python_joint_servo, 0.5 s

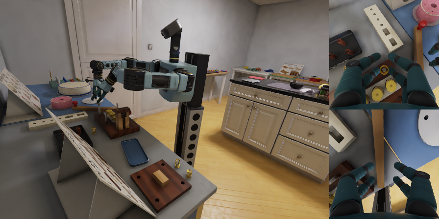R joints 91 42 -89 86 -90 92 -30, 534 -204 111, 0 0 -100, -26 -97 0, 41, tips 19 -29 131, 19 29 131, -19 29 131, -19 -29 131. L joints 96 18 -94 102 -123 78 -9, 538 -24 153, 61 -9 -79, -14 -99 0, 15, tips 19 16 131, 19 -15 131, -19 -16 131, -19 16 131. Torso joints 632. Base. Camera 425 983 494, -30 -88 -38, -95 29 7
right.servo_j([1.582, 0.726, -1.546, 1.503, -1.565, 1.598, -0.531])
right.gripper.move(0.041)
right.move_thumb(0.019, -0.029, 0.131)
right.move_index(0.019, 0.029, 0.131)
right.move_middle(-0.019, 0.029, 0.131)
right.move_ring(-0.019, -0.029, 0.131)
left.servo_j([1.673, 0.318, -1.648, 1.782, -2.144, 1.362, -0.165])
left.gripper.move(0.015)
left.move_thumb(0.019, 0.016, 0.131)
left.move_index(0.019, -0.015, 0.131)
left.move_middle(-0.019, -0.016, 0.131)
left.move_ring(-0.019, 0.016, 0.131)
torso.move(0.632)
base.move(0.000, 0.000, 0.000)

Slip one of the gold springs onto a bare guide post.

left.servo_j([1.635, 0.317, -1.683, 1.784, -2.196, 1.333, -0.137])
left.move_thumb(0.019, 0.015, 0.131)
left.move_middle(-0.019, -0.009, 0.128)
left.move_ring(-0.019, 0.008, 0.128)
